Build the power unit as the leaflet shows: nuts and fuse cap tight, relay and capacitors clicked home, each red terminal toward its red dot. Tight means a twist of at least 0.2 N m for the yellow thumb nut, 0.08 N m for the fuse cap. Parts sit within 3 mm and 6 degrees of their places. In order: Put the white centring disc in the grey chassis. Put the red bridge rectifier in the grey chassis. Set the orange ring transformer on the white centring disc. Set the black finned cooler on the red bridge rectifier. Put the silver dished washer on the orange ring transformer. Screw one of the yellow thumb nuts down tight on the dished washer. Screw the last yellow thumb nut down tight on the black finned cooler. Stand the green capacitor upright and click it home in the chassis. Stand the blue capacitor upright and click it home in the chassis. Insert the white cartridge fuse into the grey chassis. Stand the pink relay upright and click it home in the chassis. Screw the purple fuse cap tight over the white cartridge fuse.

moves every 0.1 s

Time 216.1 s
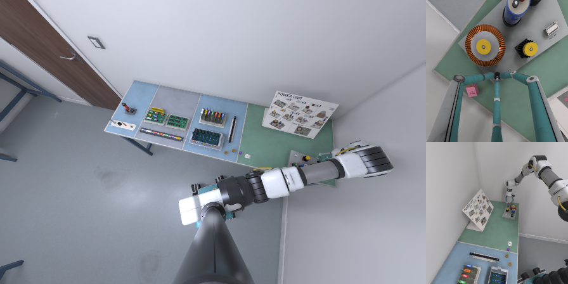C569 R697753306500600500499500600017t500485700i512508700m487507700e633620274

Ri501500500
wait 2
R500490498
R503484497500499499500
R511484495500498498500
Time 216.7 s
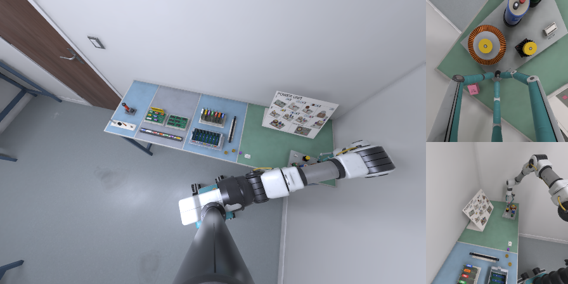C569 R697751306500600500499500600017t500485700i513507700m487507699e633618273

R519492492500496497500t500498500i502501500m498501500
R530502489500494495500t500492500i507504500m493504500
R537510487500492494500t500487500i512507500m488507500
R540515485499490493500t500488500i511506500m489506500
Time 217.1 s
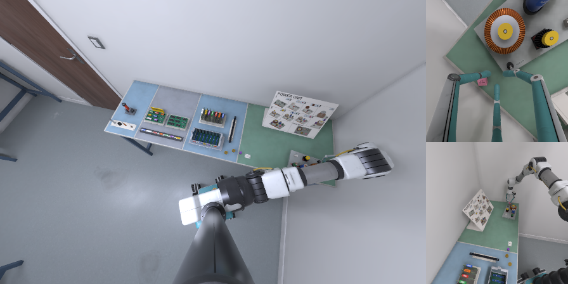C569 R709751302505600500491500600038t500474700i522513700m478512700e635622273

R540515486499491493500
R533513488499492494500t500498500
R524508492500494495500
R513504495
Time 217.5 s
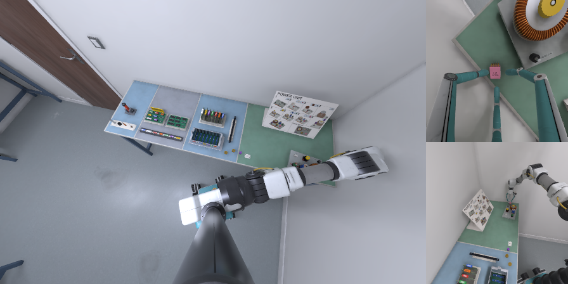C569 R720756298511599500482502598047t500470700i526515700m474514700e637633273

hold
hold
hold
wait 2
R497506498499499500500
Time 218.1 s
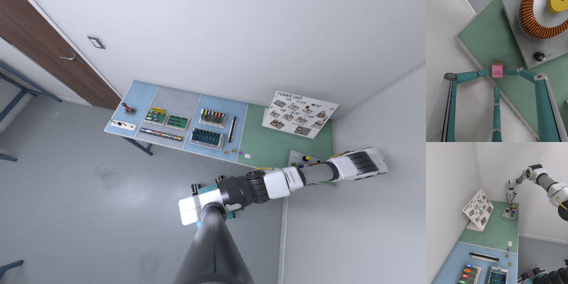C569 R722756298512599500481502598047t500470700i526515700m474514700e637634273

R497514497
R496519498
R497516499
hold
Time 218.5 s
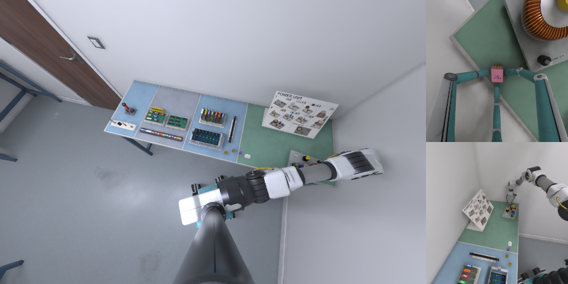C569 R721762298512599500480503598047t500470700i526515700m474514700e637639274

hold
hold
Rt500504500i497498500m503499500
Rt500509500i492495500m508496500
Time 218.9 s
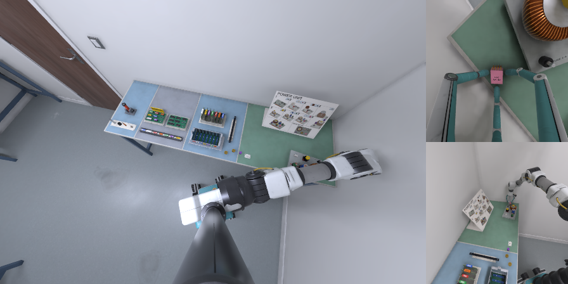C569 R721763298512599500480503598043t500473700i524514700m476514700e637639274

Rt500512500i489494500m511494500
Rt500504499i494497499m505497499
Rt500507497i491494496m508496497
R498499499
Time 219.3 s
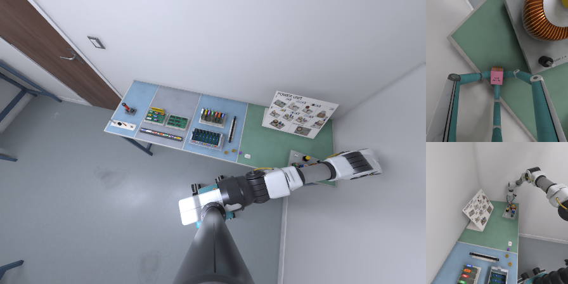C569 R721763298512599500480503598027t500479699i517512699m485509698e637639274

Rt500509498i492493497m506496498
Rt500508499i492492498
Rt500505500i495493499m502498500
Rt500505499i495493498
